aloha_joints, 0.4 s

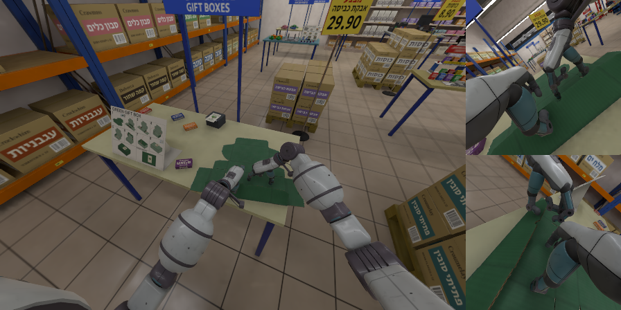R joints 48 23 -33 85 65 -81 -58, 680 -65 801, 1 -1 -100, 5 100 0, 65, tips 22 0 154, 20 118 154, 9 54 89. L joints 17 12 -22 117 -2 -53 15, 633 48 839, 39 -10 -92, -89 22 -40, 23, tips 24 -28 132, 25 -89 135, 8 -54 93. Torso joints 522. Base. Head 8 45. Camera 161 12 1498, 70 10 -71, 14 -99 0
[0.289, 0.214, -0.381, 2.047, -0.034, -0.924, 0.261, 0.19, 0.024, -0.028, 0.132, 0.025, -0.089, 0.135, 0.008, -0.054, 0.093, 0.845, 0.393, -0.584, 1.492, 1.143, -1.405, -1.005, 0.55, 0.022, 0.000, 0.154, 0.020, 0.118, 0.154, 0.009, 0.054, 0.089, 0.522, 0.000, 0.000, 0.000, 0.140, 0.785]

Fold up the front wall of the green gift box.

[0.365, 0.204, -0.386, 1.971, 0.017, -1.004, 0.245, 0.17, 0.024, -0.031, 0.131, 0.025, -0.089, 0.135, 0.008, -0.054, 0.093, 0.839, 0.390, -0.585, 1.465, 1.145, -1.392, -1.032, 0.55, 0.021, -0.001, 0.154, 0.021, 0.117, 0.155, 0.009, 0.054, 0.091, 0.520, 0.000, 0.000, 0.000, 0.140, 0.786]
